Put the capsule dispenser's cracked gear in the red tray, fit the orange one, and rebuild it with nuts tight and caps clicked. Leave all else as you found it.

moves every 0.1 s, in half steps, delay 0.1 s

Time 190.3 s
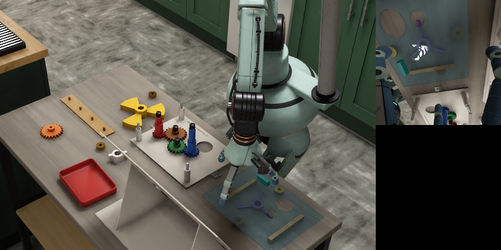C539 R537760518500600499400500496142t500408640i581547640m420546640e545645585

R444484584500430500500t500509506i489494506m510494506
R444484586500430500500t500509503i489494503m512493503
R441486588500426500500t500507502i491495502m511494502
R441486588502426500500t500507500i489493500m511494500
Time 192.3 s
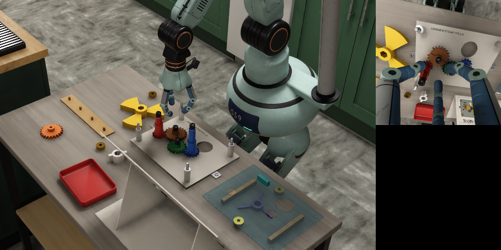C539 R494751583500600500534500406040t500466647i522513647m479512647e543628623

Rt500504499i493496498m506496498
Rt500502500i499499500m500500499
R500504500t500502500
R500518500
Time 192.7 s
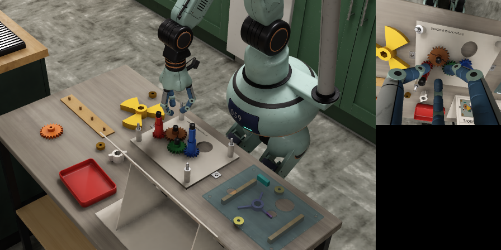C539 R494751583500600500534500406030t500475647i518511646m481511646e542628623

R500534500
R498544498i501501500
R498548498
R500544500
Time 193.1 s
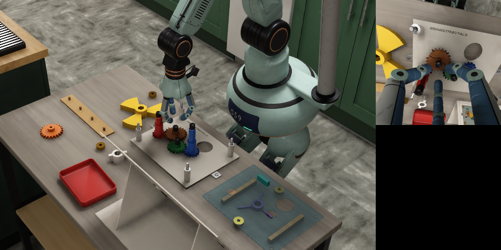C539 R494758583500600500534500406030t500477647i520511647m480512646e539630619

R500540500
R500534500
R500526500
hold
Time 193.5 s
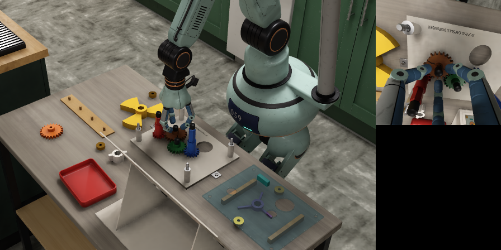C539 R494767583500600500534500406031t500477647i520512647m480512646e533633615

R500502500
Rt500503500i498499500m501499500
Rt500509500i493496500m508496500
Rt500506498i493496497m507496498
